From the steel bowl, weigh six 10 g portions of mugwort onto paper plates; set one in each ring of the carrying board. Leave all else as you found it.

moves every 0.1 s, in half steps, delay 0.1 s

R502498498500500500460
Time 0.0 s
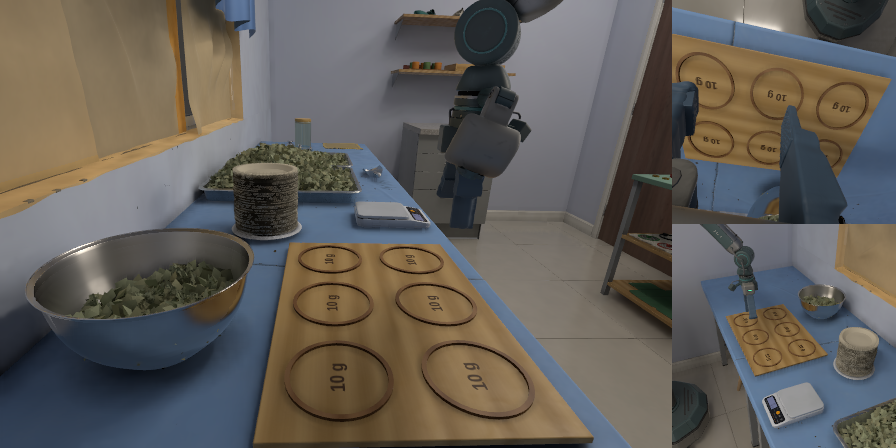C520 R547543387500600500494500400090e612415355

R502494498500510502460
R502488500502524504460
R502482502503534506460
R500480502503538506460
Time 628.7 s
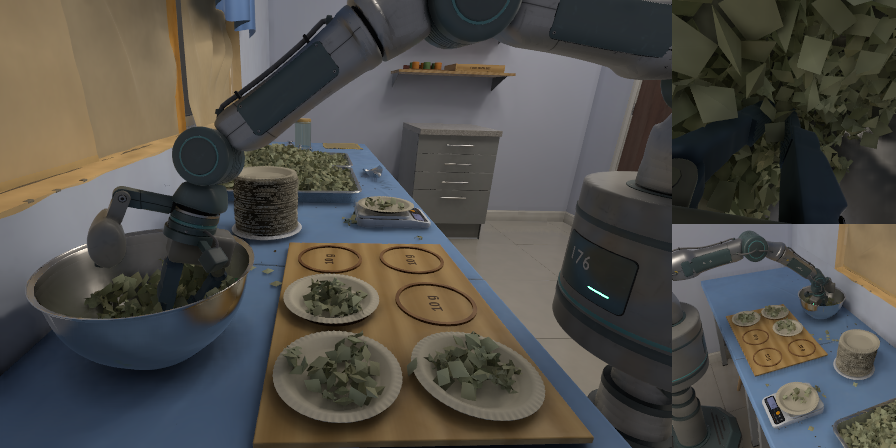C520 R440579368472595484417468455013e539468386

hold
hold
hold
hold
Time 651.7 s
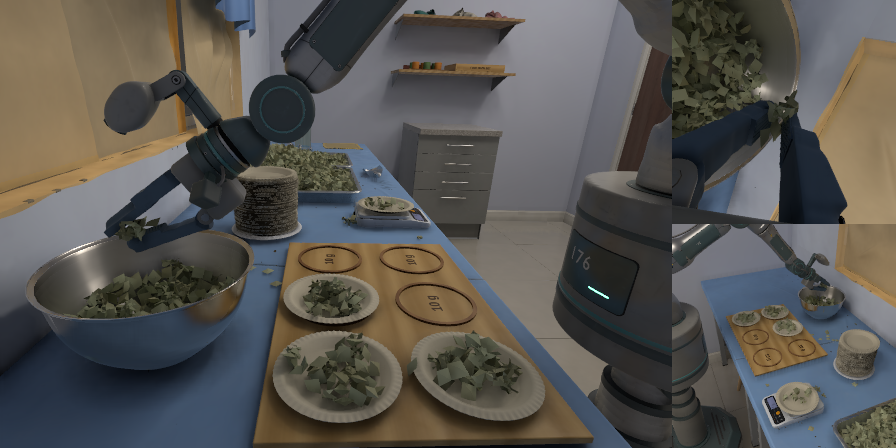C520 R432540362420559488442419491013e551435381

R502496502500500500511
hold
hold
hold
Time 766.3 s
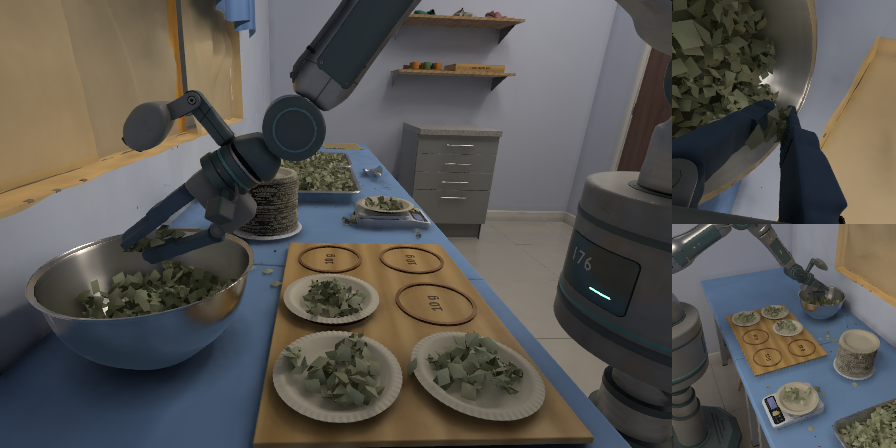C520 R434544368420559488442419491013e550437382

R494462443
R499482467
hold
hold
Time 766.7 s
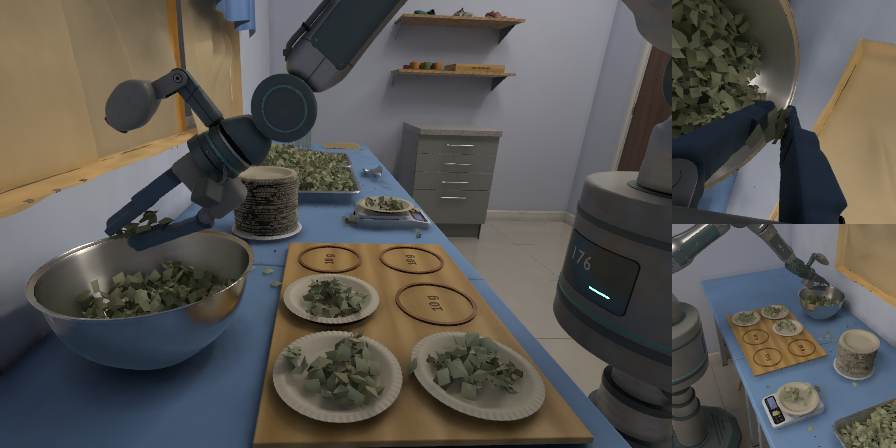C520 R432539361420559488442419491013e551435381

hold
hold
hold
R504494511500502500500
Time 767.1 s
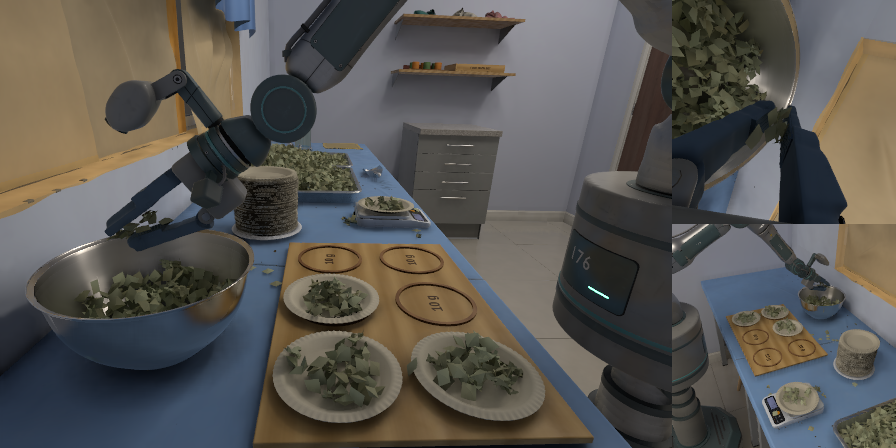C520 R432539362420559488442419491013e551435381

R504490525500504500500
R507486548500506500500
R508482564500508500500
R512478582500512500500
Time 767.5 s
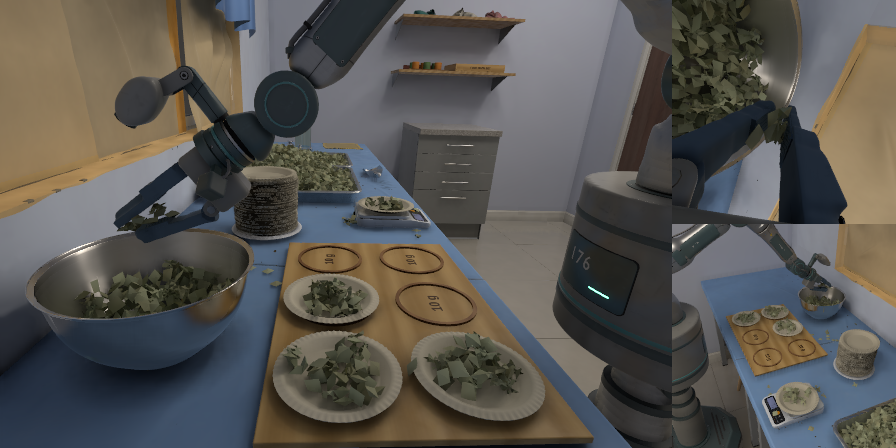C520 R433538368420559490442419493013e552433383

R514474592500512500500
R520474598500514500500
R520472597500514500500
R524474597500514500500
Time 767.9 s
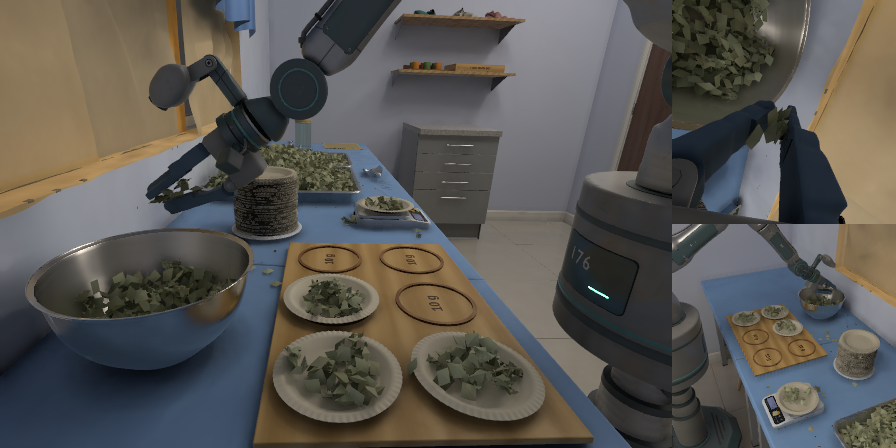C520 R435534386419559497441419498013e554429390

R524474596500514500500
R528478596500514500500
R529478595500514500500
R533482596500516500500
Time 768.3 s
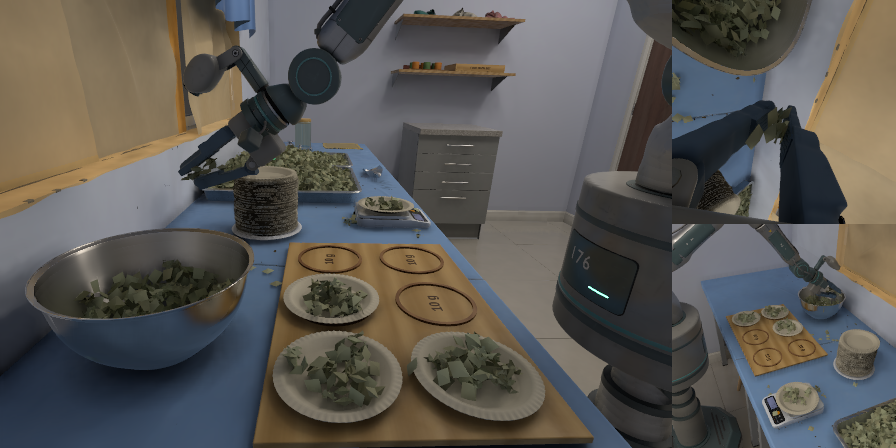C520 R440529405419559504441419504013e558423398

R535486596502516500500
R540492594502516500500
R540494594500514500500
R543494593500516500500
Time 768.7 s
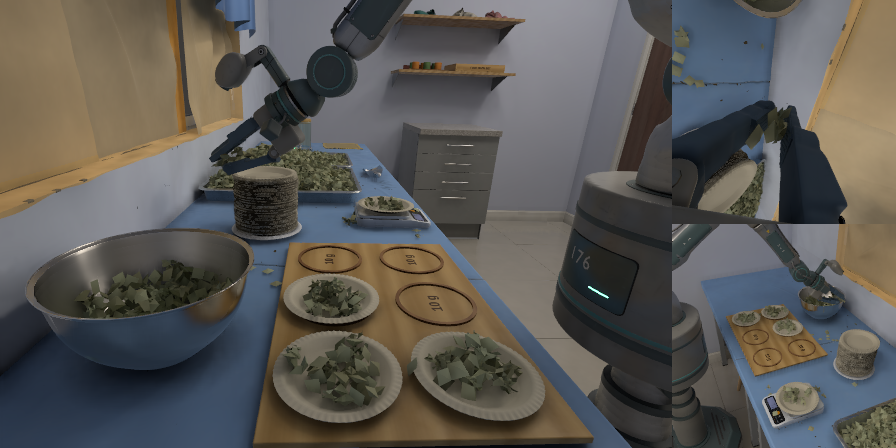C520 R447527424420559513442419510013e562420405

R547496591500516500500
R549498590502516500500
R552498589502516500500
R554498587500516500500
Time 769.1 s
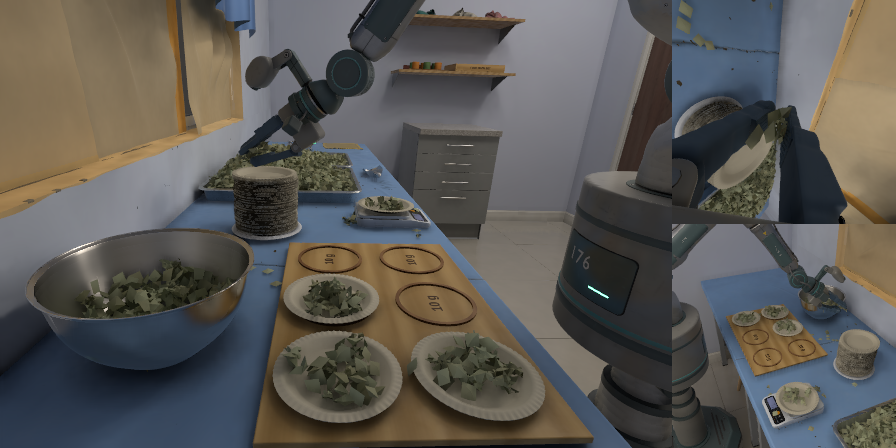C520 R456527443422558521444419515013e566417413

R556498584500516500500
R558496584500516500500
R560496581502516499500
R565496580502516499500
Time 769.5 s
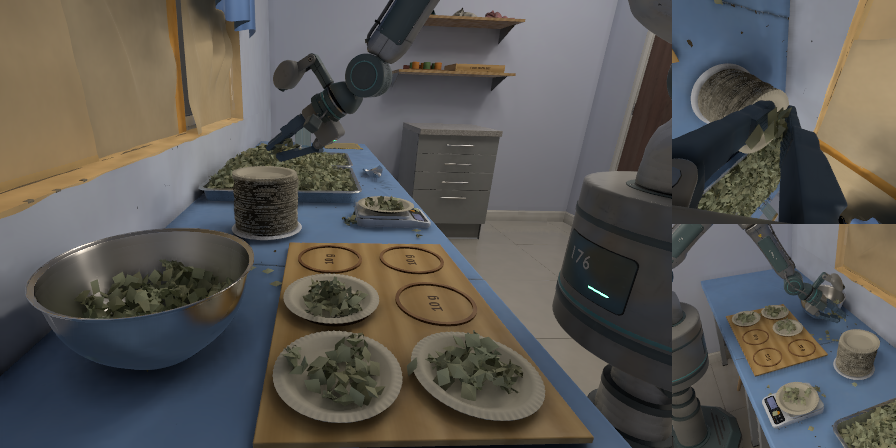C520 R466527460424559529446419522013e570415420

R567498579502516499500
R569498577500516500500
R568498574500516500500
R572500571500516500500
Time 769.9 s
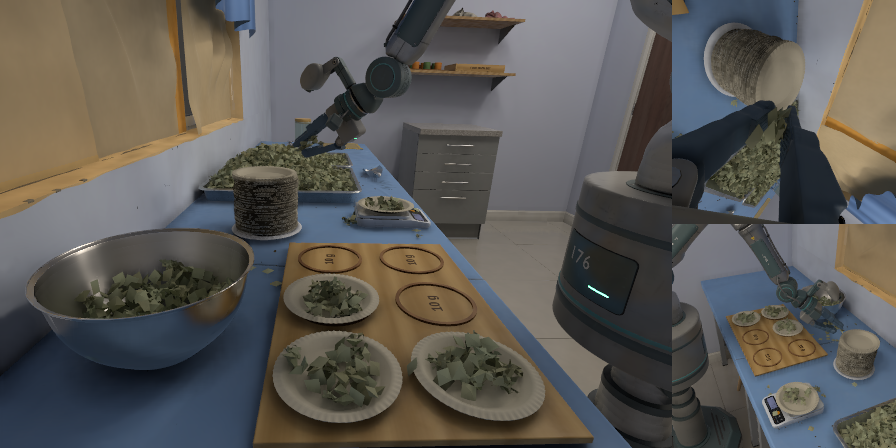C520 R479527476428559536448419527013e575413426

R574504569502518499500
R575512567502518499500
R575522564500516500500
R575532561500516500500
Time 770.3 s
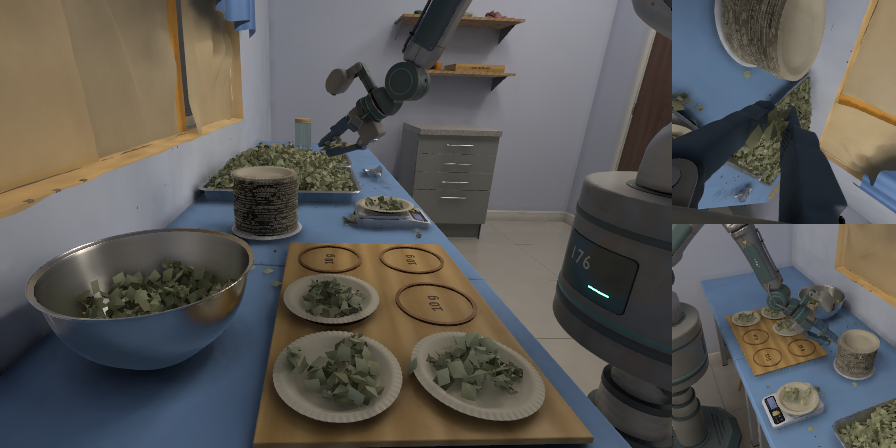C520 R493529490432559545451419533013e580411432

R575540555500516500500
R574544550502516499500
R574546549502516499500
R575550545502514499500
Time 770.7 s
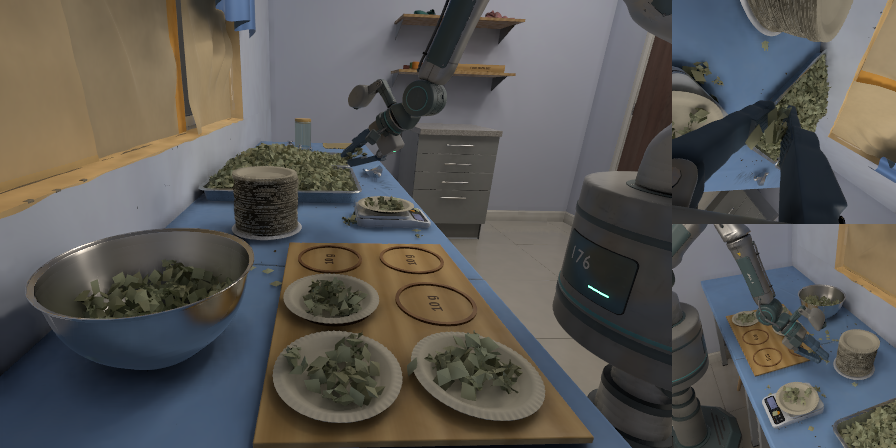C520 R508538502437559551455419538013e582415440

R575550544500514500500
R577550541500516500500
R574550538500516500500
R562556528500512500500
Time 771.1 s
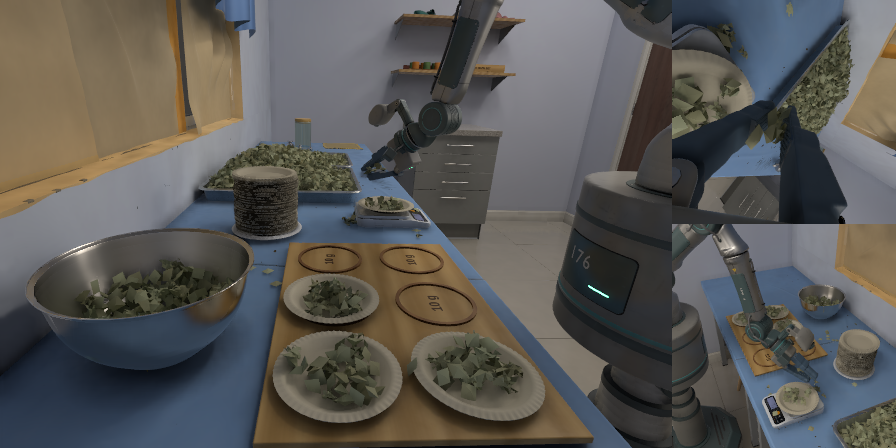C520 R522548511443559557459419542013e583421449

R544558520499508499500
R526544507490504488500
R513524498479502478504
R508506491472502475500
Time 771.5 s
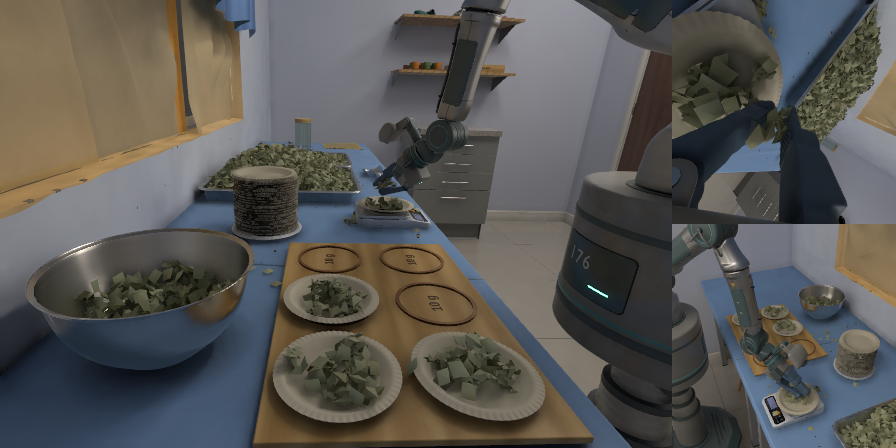C520 R530559515448564557457423547013e583428457

R507502493470500473519
R500496500469500472500
R495492509469500472519
R485490516470500473500
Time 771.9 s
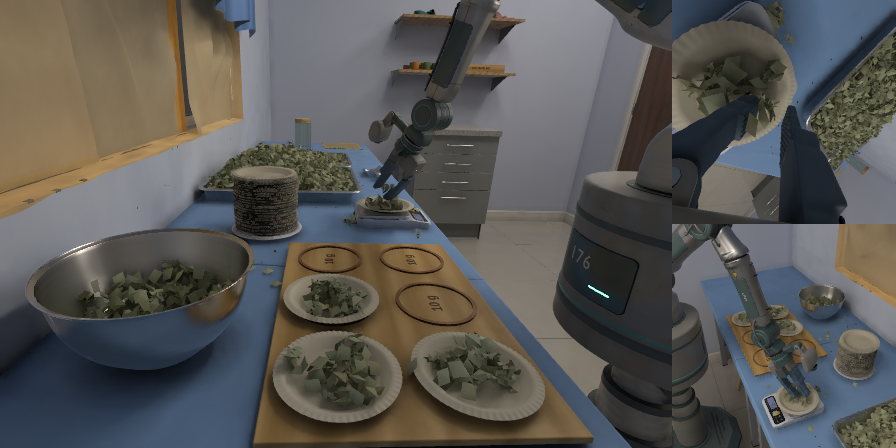C520 R530560514462583542445444562037e585423454

R483492519472500475510
R488496513481500483500
hold
hold
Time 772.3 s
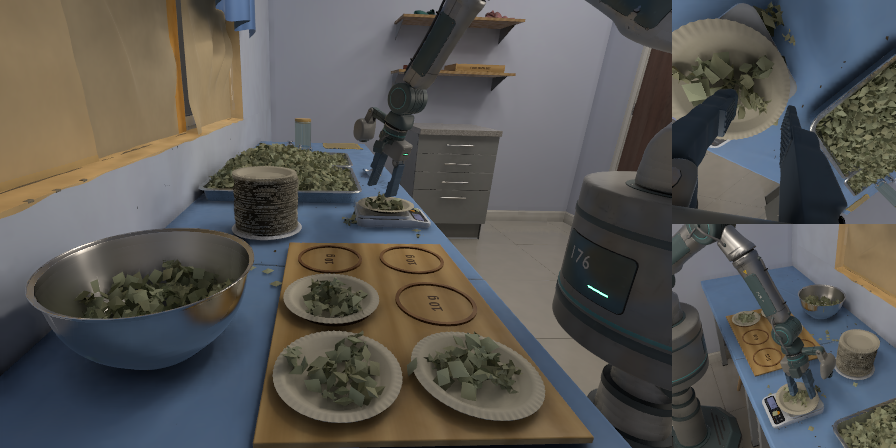C520 R527559518476593527438463569056e584425455

hold
R501496499
hold
hold
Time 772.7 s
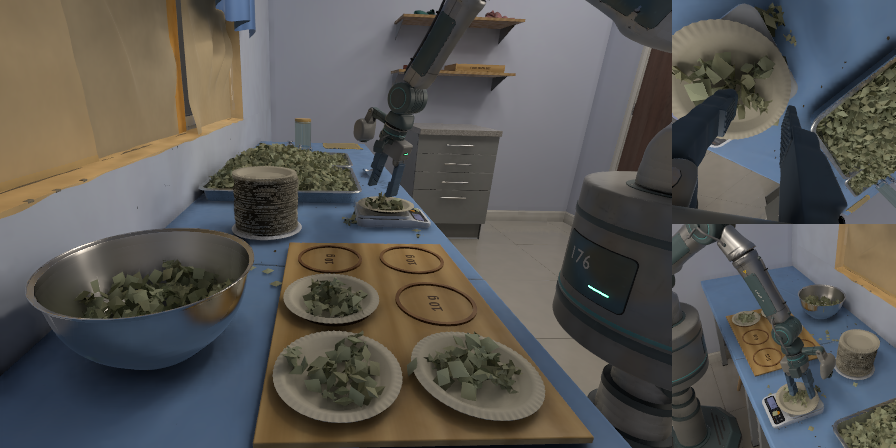C520 R527559518475593528438463569056e584425455

hold
hold
R501496496
hold
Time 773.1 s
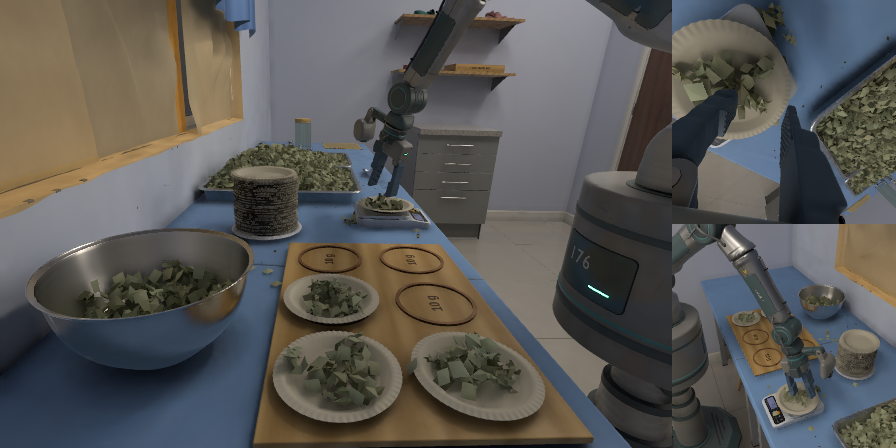C520 R527559518475593528438463569056e584425455

hold
hold
R511478475500498500503
R520464451500496500507
R531466423499494499500
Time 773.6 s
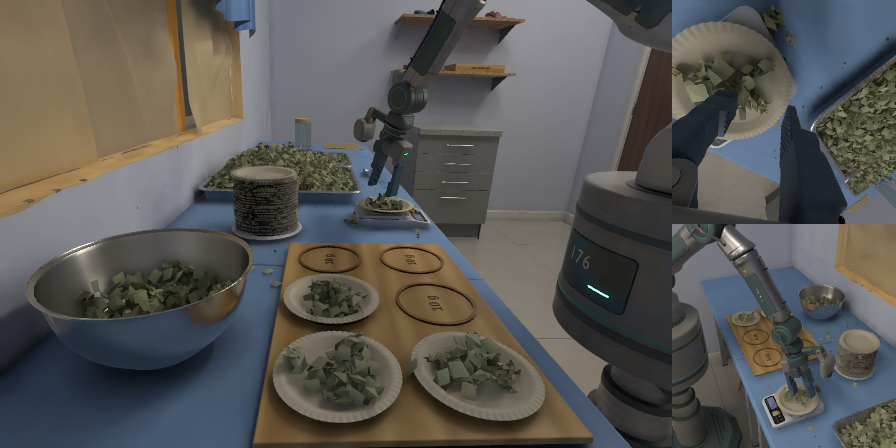C520 R528558516475593527438463569056e585424454

R538490410497492497507
R542504405497492497500
R543506406496494499505
R543504411499494499500
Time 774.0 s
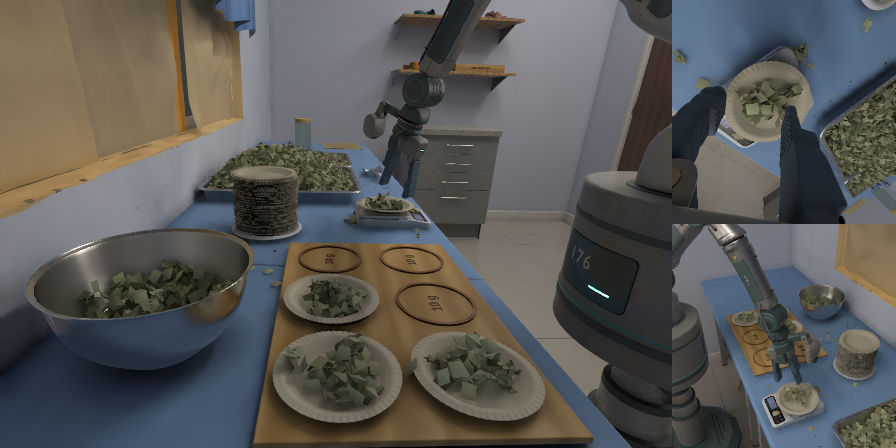C520 R535555500475593526434464566068e588415447

R541504419499494499500
R532502438
R516500468497498497500
hold
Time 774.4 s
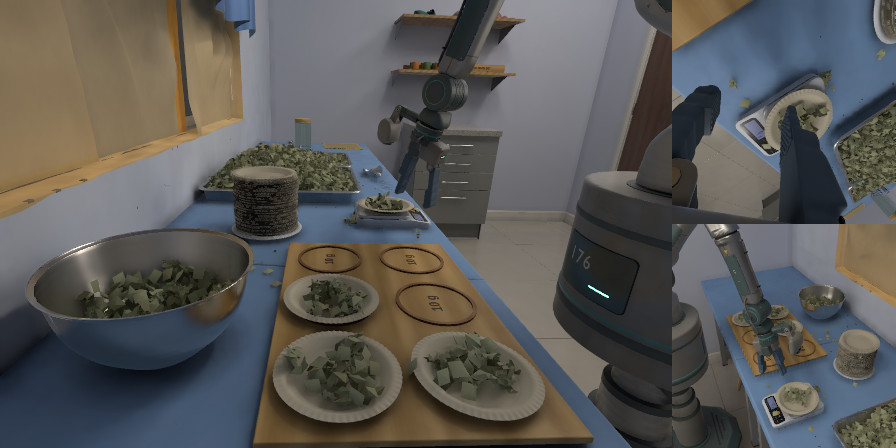C520 R542556484474594524431465564073e589410441

hold
R501498499500500500500
hold
hold
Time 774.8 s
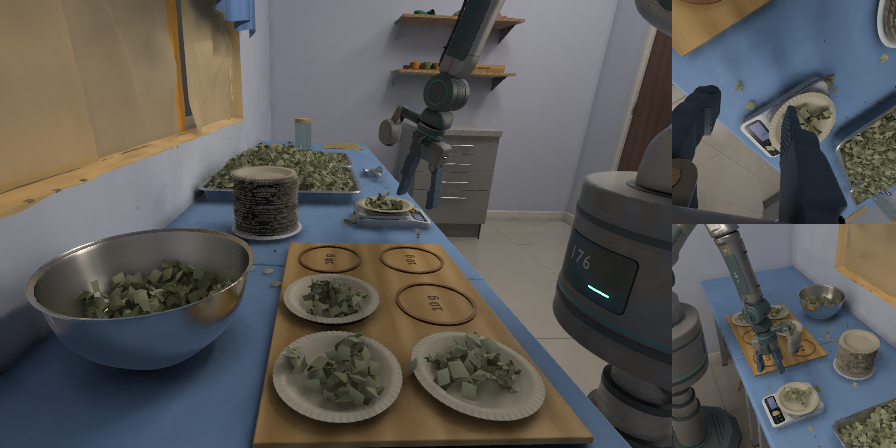C520 R543556483475594523431466564073e589410441

R477492522497508500500
R453486547494518497503
R440482564493526493500
R441484565494528492505
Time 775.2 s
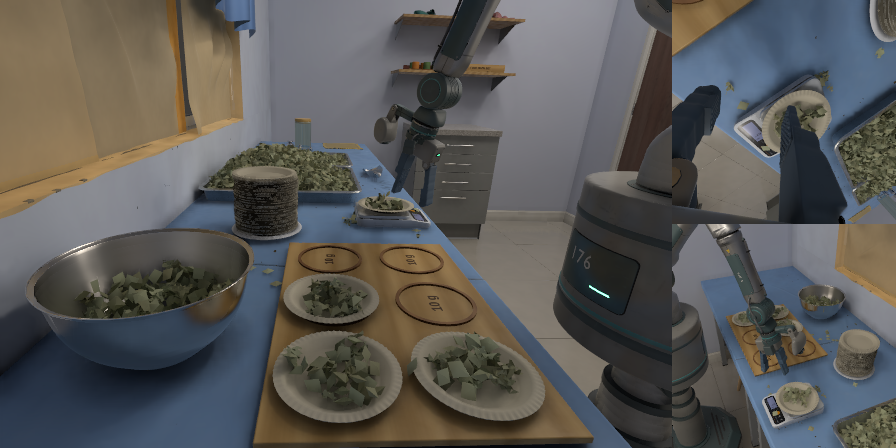C520 R538555487477595522434468568073e588412442

R441486562492530493500
R440488560492532494503
R443492557492534494500
R445496555491534495504
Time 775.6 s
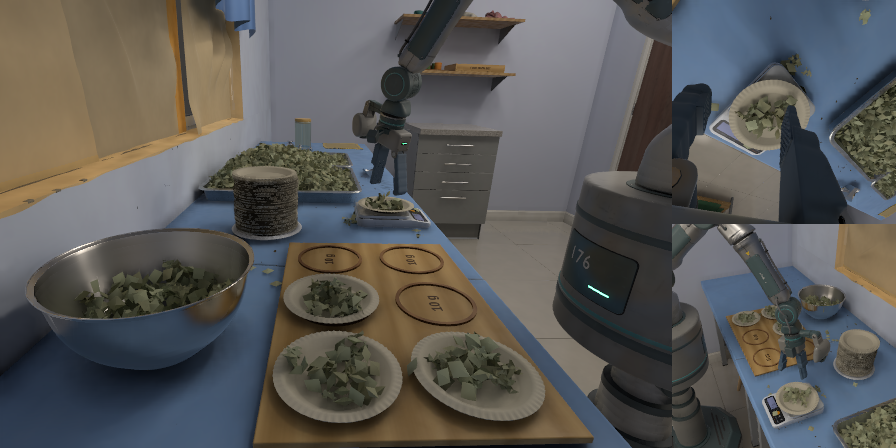C520 R526553500487597520448476582081e582419446

R450506550490534497500
R454514547490534498500
R463530539490534498500
R468544534490536497504
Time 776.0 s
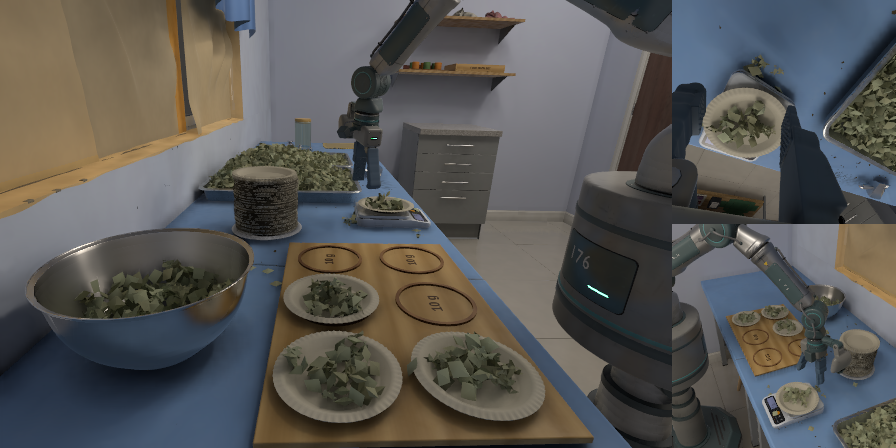C520 R515555511495599515469484594085e575432452

R475564526488534497500
R480570521490532500500
R491550511494520501500
hold
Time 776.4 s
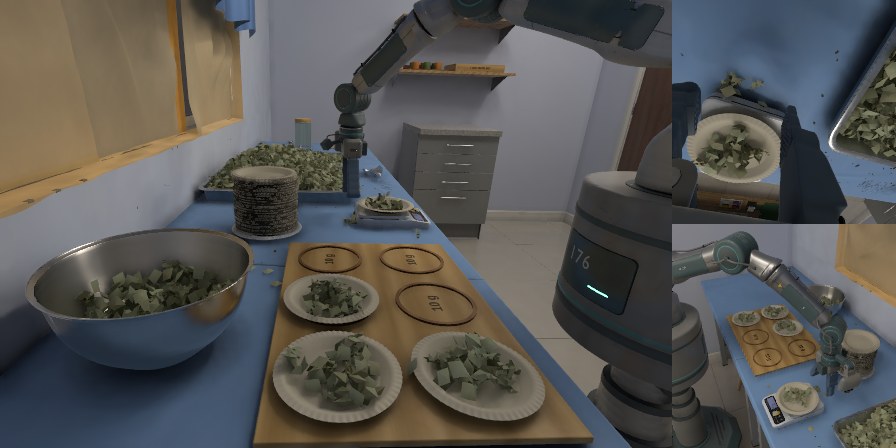C520 R509567517500600507492493599089e569450459

hold
hold
hold
R503504484508500500500
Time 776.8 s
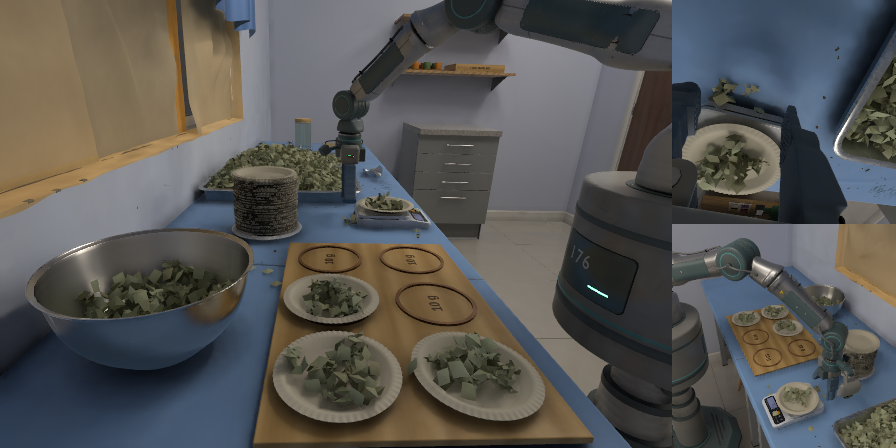C520 R509569518500600507496493600089e569453460

R503512470514500501500
R503516460518500501500
R505518466518500501500
R505534478
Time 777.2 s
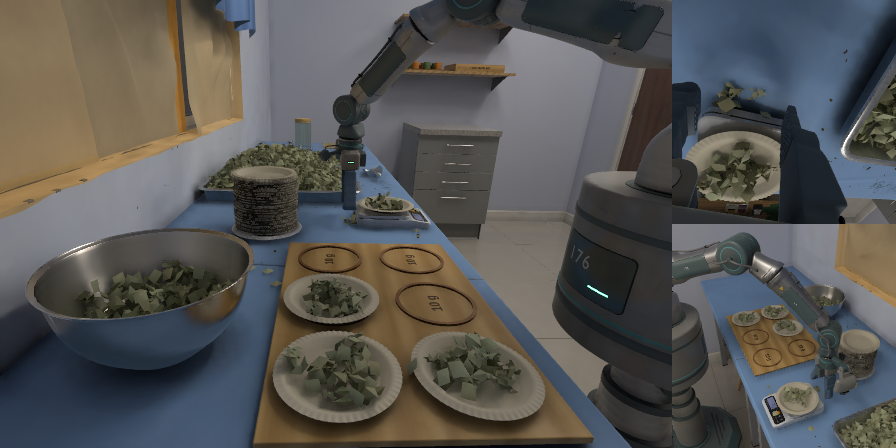C520 R509571513499599514496486599089e567449456

R502548488
R502546498
R502528496500500500489
R502508488498500500500
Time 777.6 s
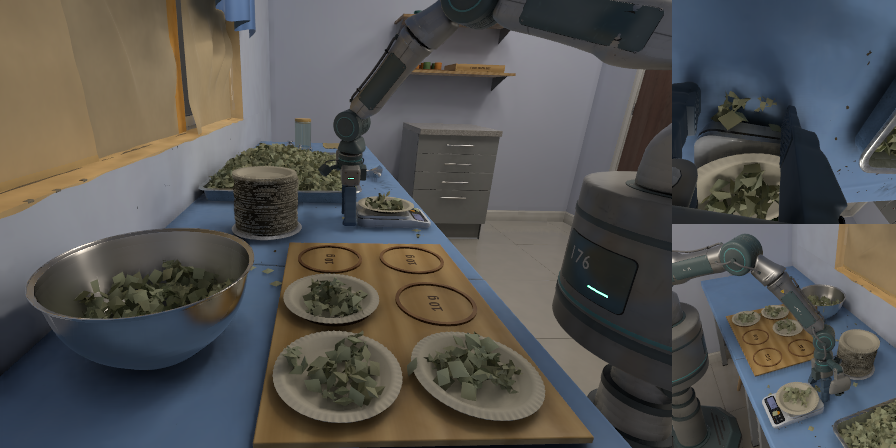C520 R509580511499598518496482598089e565452455

R503500478494500500478
R503500476494500500500
R503504480496500500488
R503504472496500500500
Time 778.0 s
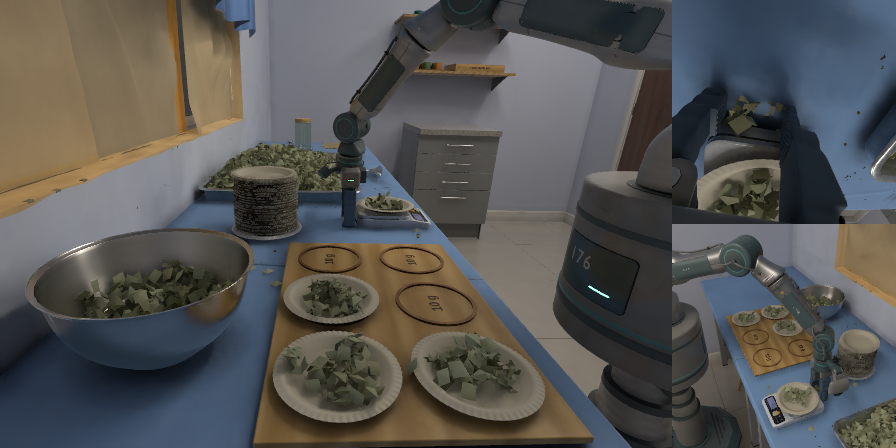C520 R509581507499599514496486599066e565452455

R503502474498498500486
R503502472498498500500
R503500474500498500491
R503500472500496500500
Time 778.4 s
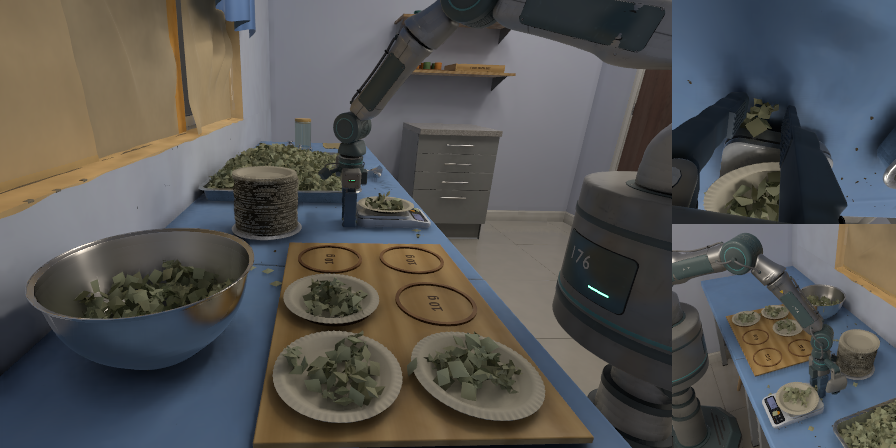C520 R509581503499599511495489599044e564451454

R503498474504494500492
R503498474506494500500
R504498474506494500490
R502498472508492501500
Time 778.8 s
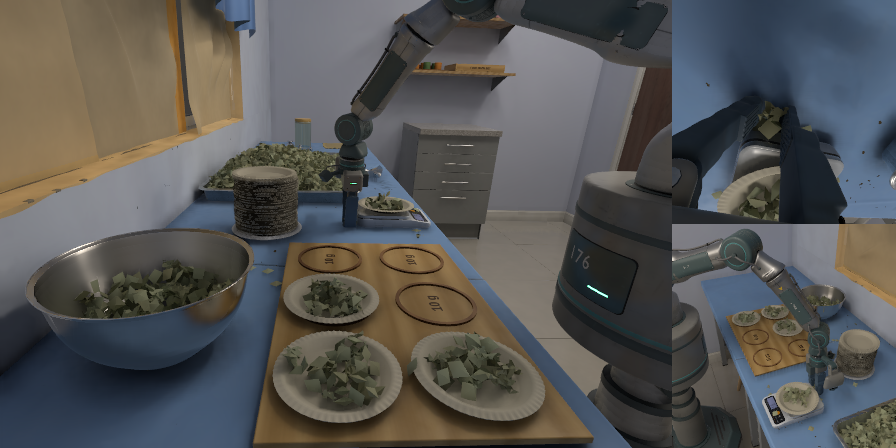C520 R510581498499599512492487599029e564448451

R503498470512488501492
R503498474514488501500
R502498480514488502500
R502498488
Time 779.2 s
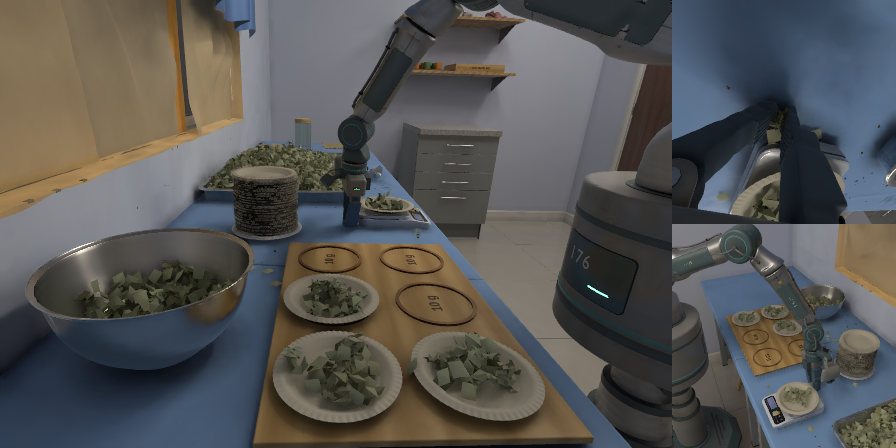C520 R510581493497598520485479597011e562444446

hold
hold
R502496498
R500484498
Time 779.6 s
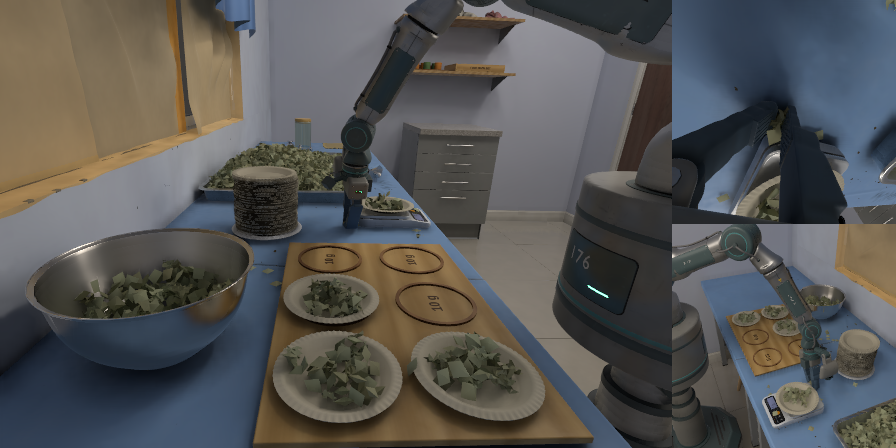C520 R510581492495597523482476595011e562443445

R498468498
R496458499
R496460499
R498474500
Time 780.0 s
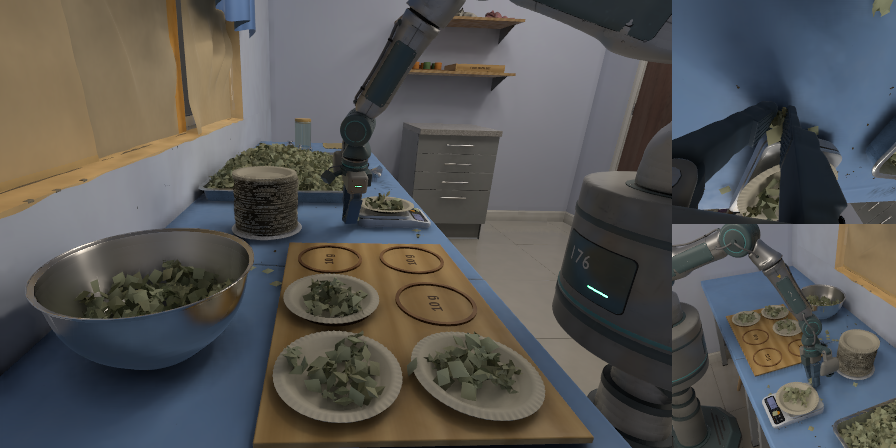C520 R509577491495597523482476595011e563440444

R500488498
hold
hold
hold
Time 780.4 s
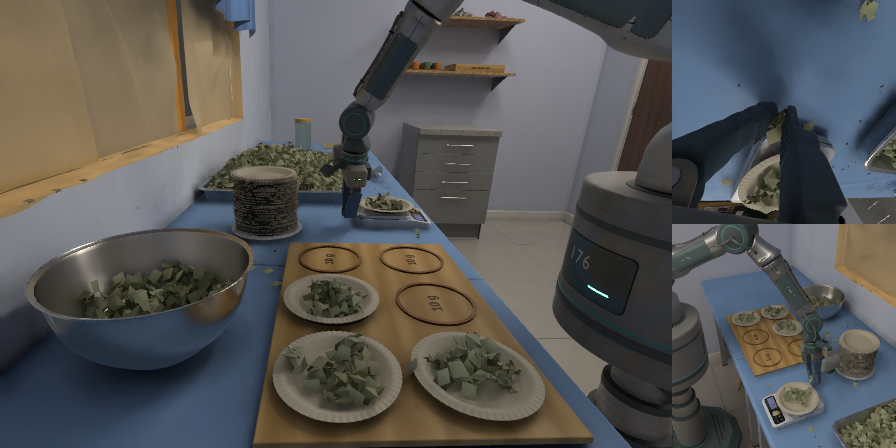C520 R509574491495597523482476596011e564438443

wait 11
R504474501
R505452505
R507436507
R511444508
R523464516500496500500
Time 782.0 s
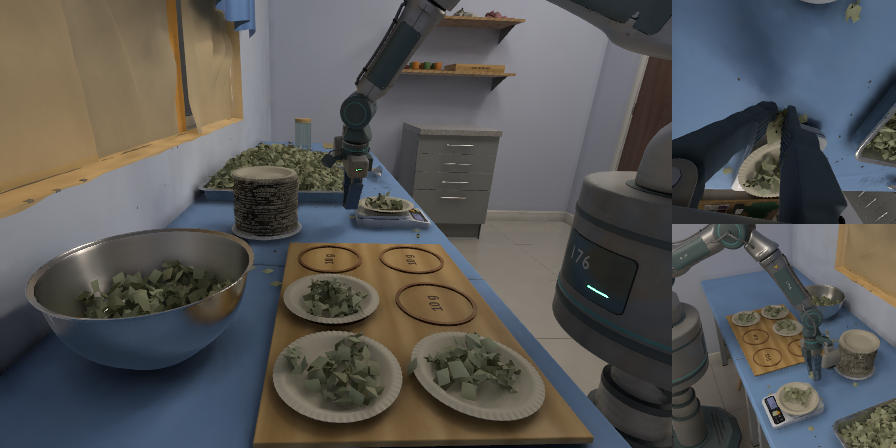C520 R509567492495597524482476595011e566433442

R538484525500492500500
R549496534500490500500
R548498534500490500500
R548500533500490500500
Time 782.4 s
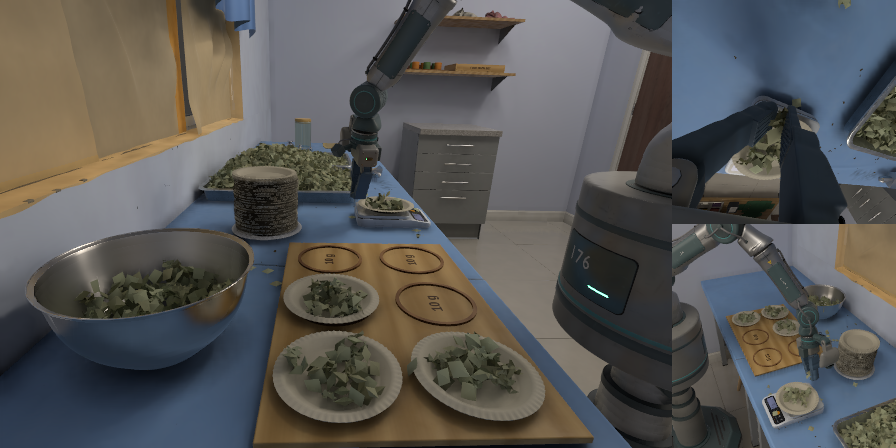C520 R515563497494597523478476595011e571429445

R546498532500490500500
R548498531500490500500
R547496532500490500500
R548498533500490500500
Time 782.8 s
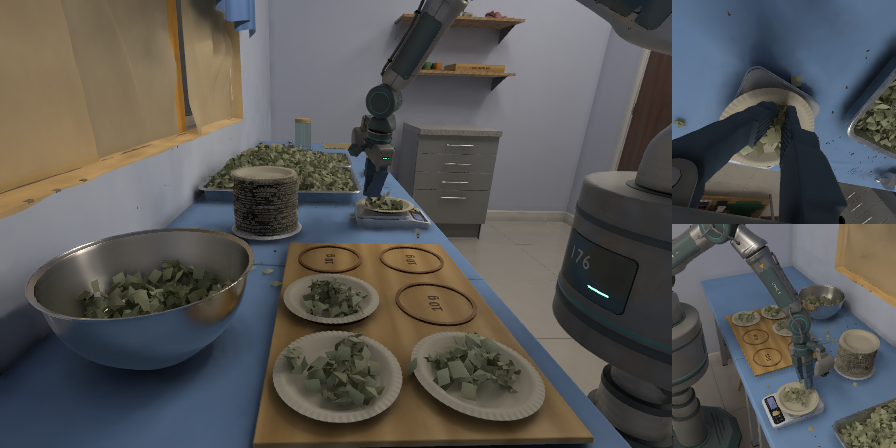C520 R525563504493597523471476593011e576428449

R545498531500492500500
R531504519
R513508507502498501510
R501504503
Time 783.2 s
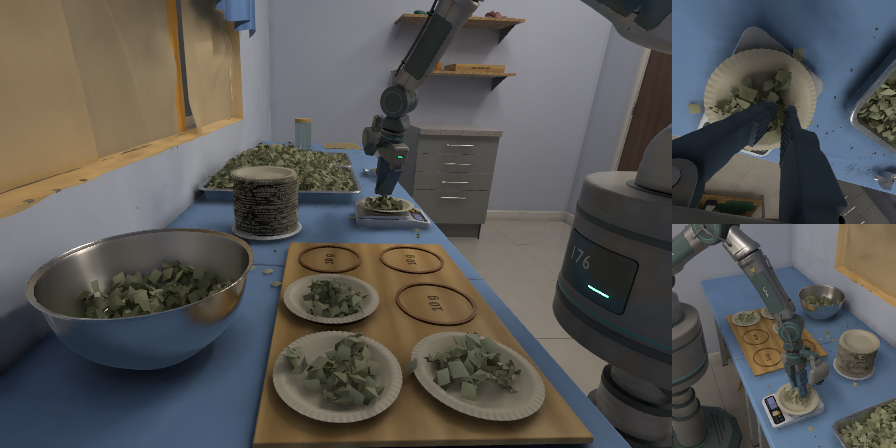C520 R533563510491597522467476591011e581427454

R498494506501500498524
R498488512
R496488511500500500521
R495488513
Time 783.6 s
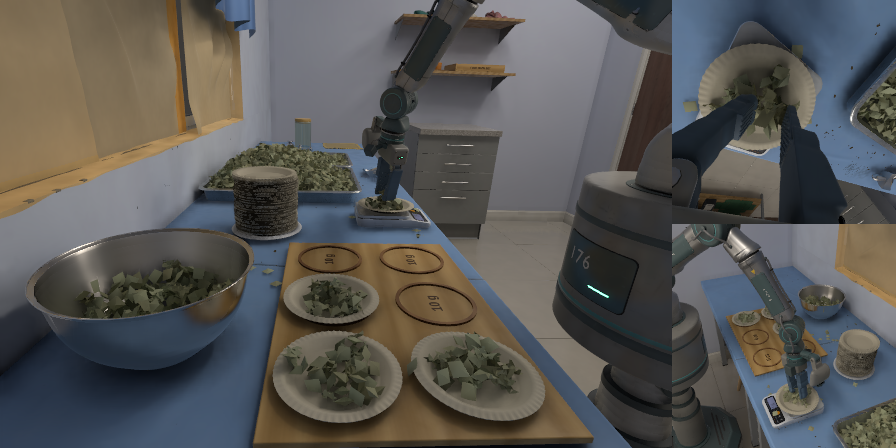C520 R532564512492597522466476591035e581428454

R496490511
hold
R501496503
R503496499
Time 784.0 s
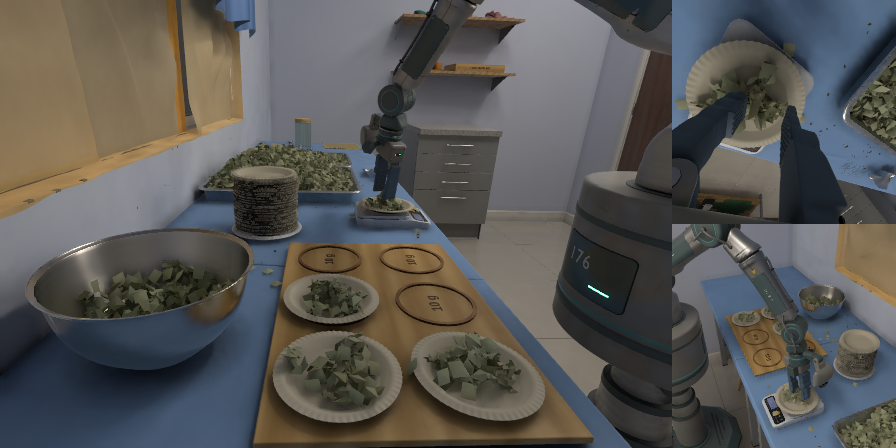C520 R531562514492597522466476591046e581428455

hold
hold
hold
hold
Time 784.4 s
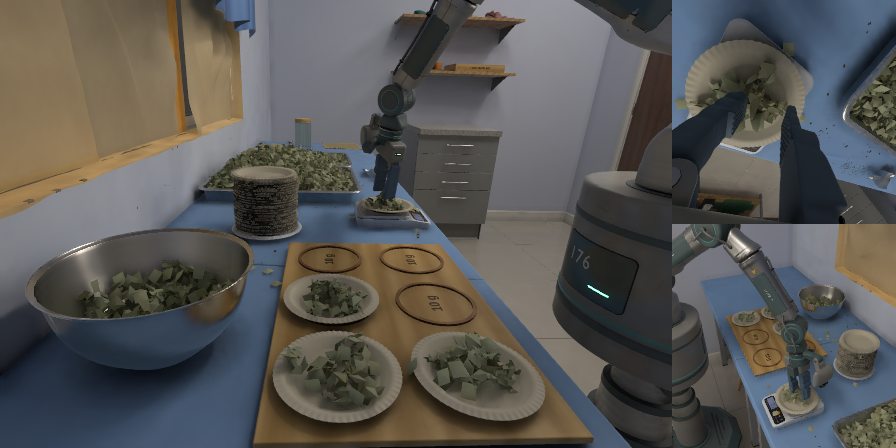C520 R531562514492597522466476591046e581428455

hold
R510478474502490501500
R517462449504480501497
R524462426507470505500
